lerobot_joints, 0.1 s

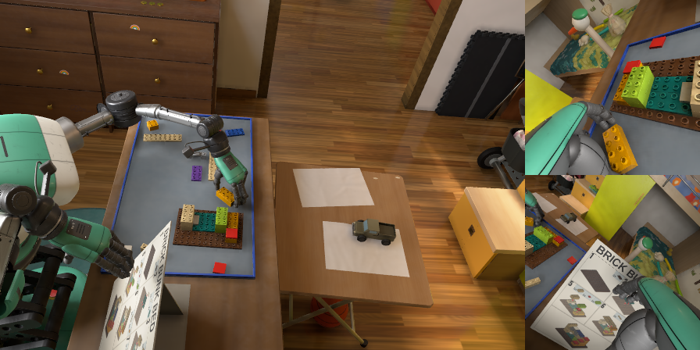R joints 159 63 -68 119 -75 111 -120, 423 -206 1033, 0 0 -100, 100 0 0, 96, tips 15 -12 123, 21 106 124, 4 106 125, -13 107 122, -28 104 102. L joints 119 52 -76 87 96 -69 -9, 685 193 805, -1 0 -100, -73 69 1, 74, tips 15 -2 124, 24 -92 125, 6 -91 125, -10 -40 66, -22 -39 60. Torso joints 28. Base. Camera 648 -717 1821, 10 70 -71, 99 -3 11
{"right_j1.pos": 158.9, "right_j2.pos": 62.6, "right_j3.pos": -67.8, "right_j4.pos": 119.1, "right_j5.pos": -75.0, "right_j6.pos": 111.4, "right_j7.pos": -120.3, "right_grip.pos": 100, "right_thumb_x.pos": 14.9, "right_thumb_y.pos": -12.0, "right_thumb_z.pos": 123.1, "right_index_x.pos": 21.1, "right_index_y.pos": 105.6, "right_index_z.pos": 124.2, "right_middle_x.pos": 3.9, "right_middle_y.pos": 106.3, "right_middle_z.pos": 125.3, "right_ring_x.pos": -12.5, "right_ring_y.pos": 106.7, "right_ring_z.pos": 121.6, "right_little_x.pos": -28.1, "right_little_y.pos": 104.4, "right_little_z.pos": 102.2, "left_j1.pos": 118.7, "left_j2.pos": 51.8, "left_j3.pos": -76.0, "left_j4.pos": 86.6, "left_j5.pos": 95.6, "left_j6.pos": -68.5, "left_j7.pos": -8.9, "left_grip.pos": 77, "left_thumb_x.pos": 14.7, "left_thumb_y.pos": -2.3, "left_thumb_z.pos": 124.3, "left_index_x.pos": 24.0, "left_index_y.pos": -91.8, "left_index_z.pos": 125.0, "left_middle_x.pos": 6.4, "left_middle_y.pos": -91.4, "left_middle_z.pos": 125.1, "left_ring_x.pos": -9.8, "left_ring_y.pos": -40.1, "left_ring_z.pos": 65.7, "left_little_x.pos": -21.5, "left_little_y.pos": -39.4, "left_little_z.pos": 59.5, "t1.pos": 28.3, "forward.pos": 0.0, "left.pos": 0.0, "turn_left.pos": 0.0}

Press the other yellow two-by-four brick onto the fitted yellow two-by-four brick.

{"right_j1.pos": 158.9, "right_j2.pos": 62.6, "right_j3.pos": -67.8, "right_j4.pos": 119.1, "right_j5.pos": -75.0, "right_j6.pos": 111.4, "right_j7.pos": -120.3, "right_grip.pos": 100, "right_thumb_x.pos": 14.9, "right_thumb_y.pos": -12.0, "right_thumb_z.pos": 123.1, "right_index_x.pos": 21.1, "right_index_y.pos": 105.6, "right_index_z.pos": 124.3, "right_middle_x.pos": 3.9, "right_middle_y.pos": 106.3, "right_middle_z.pos": 125.3, "right_ring_x.pos": -12.6, "right_ring_y.pos": 106.7, "right_ring_z.pos": 121.6, "right_little_x.pos": -28.1, "right_little_y.pos": 104.3, "right_little_z.pos": 102.2, "left_j1.pos": 118.6, "left_j2.pos": 51.9, "left_j3.pos": -76.0, "left_j4.pos": 86.8, "left_j5.pos": 95.6, "left_j6.pos": -68.4, "left_j7.pos": -8.8, "left_grip.pos": 76, "left_thumb_x.pos": 14.7, "left_thumb_y.pos": -3.7, "left_thumb_z.pos": 124.3, "left_index_x.pos": 24.0, "left_index_y.pos": -89.9, "left_index_z.pos": 125.0, "left_middle_x.pos": 6.4, "left_middle_y.pos": -90.0, "left_middle_z.pos": 125.1, "left_ring_x.pos": -9.8, "left_ring_y.pos": -40.2, "left_ring_z.pos": 65.8, "left_little_x.pos": -21.4, "left_little_y.pos": -39.6, "left_little_z.pos": 59.4, "t1.pos": 28.3, "forward.pos": 0.0, "left.pos": 0.0, "turn_left.pos": 0.0}
